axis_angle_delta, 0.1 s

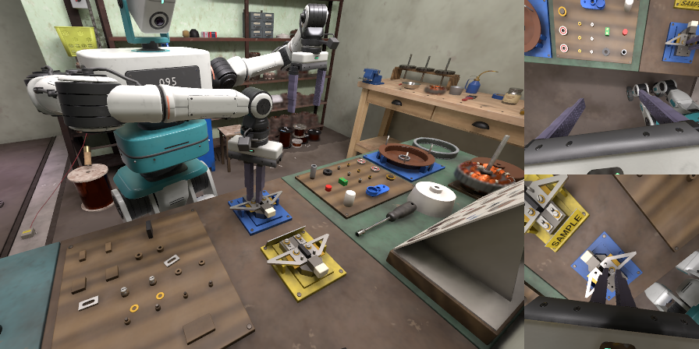R 424 76 42, 0 0 -100, -91 -42 0, 16. L 315 401 219, 0 0 -100, 0 -100 0, 128. Base. Camera 832 -282 444, -62 59 -52, 68 74 2

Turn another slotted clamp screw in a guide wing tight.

right position: -0.2 -0.3 0.0; rotation: 0.00 0.00 1.00 26.8
base: 0.0 0.0 0.0
